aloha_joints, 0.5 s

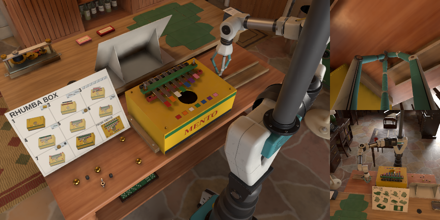R joints 94 73 -104 82 -89 73 -9, 534 -482 784, 3 0 -100, -95 -30 -3, 10, tips 0 -5 198, 13 8 199, -13 7 199. Torso joints 293. Base. Camera -113 493 1759, 49 -43 -76, -66 -75 0
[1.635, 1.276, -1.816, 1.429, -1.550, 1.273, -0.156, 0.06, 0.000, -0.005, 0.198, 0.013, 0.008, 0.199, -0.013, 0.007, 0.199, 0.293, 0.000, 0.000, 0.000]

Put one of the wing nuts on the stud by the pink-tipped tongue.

[1.549, 1.504, -1.776, 1.595, -1.614, 0.743, 0.029, 0.00, 0.000, 0.006, 0.194, -0.003, -0.001, 0.193, 0.002, -0.002, 0.193, 0.293, 0.000, 0.000, 0.000]
